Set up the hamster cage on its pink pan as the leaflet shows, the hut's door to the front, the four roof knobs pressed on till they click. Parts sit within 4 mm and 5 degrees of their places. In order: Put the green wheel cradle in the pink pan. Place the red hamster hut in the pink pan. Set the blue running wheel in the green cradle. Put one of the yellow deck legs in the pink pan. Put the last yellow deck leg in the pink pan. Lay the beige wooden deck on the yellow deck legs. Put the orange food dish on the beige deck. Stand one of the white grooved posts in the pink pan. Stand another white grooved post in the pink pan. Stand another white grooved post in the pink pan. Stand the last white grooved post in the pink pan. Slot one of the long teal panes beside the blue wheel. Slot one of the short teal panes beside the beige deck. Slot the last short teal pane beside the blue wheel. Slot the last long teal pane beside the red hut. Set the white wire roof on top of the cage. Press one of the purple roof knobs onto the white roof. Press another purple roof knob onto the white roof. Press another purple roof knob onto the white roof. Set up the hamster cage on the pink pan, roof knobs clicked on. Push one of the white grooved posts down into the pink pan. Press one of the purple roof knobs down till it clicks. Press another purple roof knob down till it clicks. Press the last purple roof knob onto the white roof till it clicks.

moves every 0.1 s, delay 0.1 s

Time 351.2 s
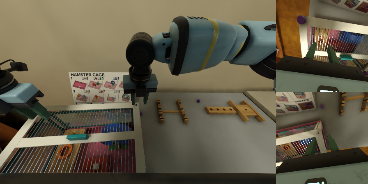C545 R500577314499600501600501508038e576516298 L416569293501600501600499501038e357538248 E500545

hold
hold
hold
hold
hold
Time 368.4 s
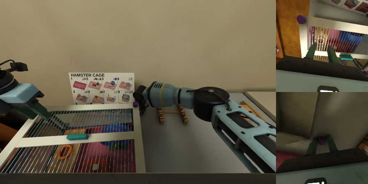C545 R503648344501600501587499549022e561564303 L416569294500600502600500501038e357538249 E500545

R502504500
R502504500500500500500
hold
hold
R502495500
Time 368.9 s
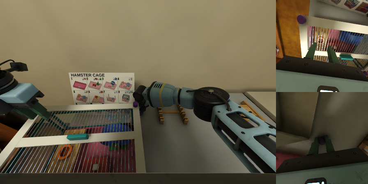C545 R503648344500600501587499549022e561564303 L416569294500600502600499501038e357538249 E500545

R502484500e505487503
R500467501e507477505
R499456500e509474504
R499450500e510472503
R500447500e510470502
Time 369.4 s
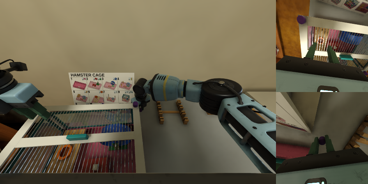C545 R503629344500600501587499549022e566553305 L416569294501600502600499501038e357538249 E500545

R500447500e507470501
R499446500
R499446500
R500447500
R500448500500499500500e500471498
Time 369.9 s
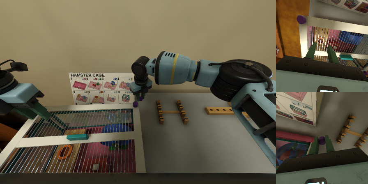C545 R503600344500600500587500549022e568538305 L416569294501600502600499501038e357538249 E500545

R500448500
R499448500
R499451500
R499461500
R500474500
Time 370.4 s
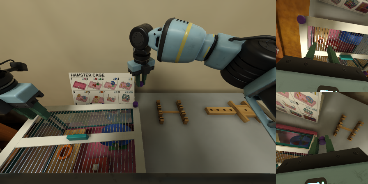C545 R502573344500600501587500550022e567525303 L416569294500600502600500501038e357538249 E500545

R500487500e497490498
hold
hold
hold
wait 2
B497501500
